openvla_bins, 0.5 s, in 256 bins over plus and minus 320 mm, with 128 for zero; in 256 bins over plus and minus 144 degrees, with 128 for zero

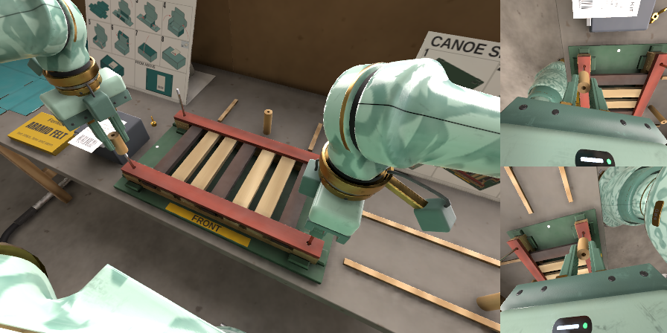R 107 85 354, 0 61 79, -43 71 -55, 20. L -265 -53 460, 0 62 78, 64 -60 48, 20. Base. Head 25 52. Camera 1295, 0 -62 -79

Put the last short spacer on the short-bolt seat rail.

128 131 132 128 128 128 0 128 131 131 128 128 128 0 128 128 128 128 128
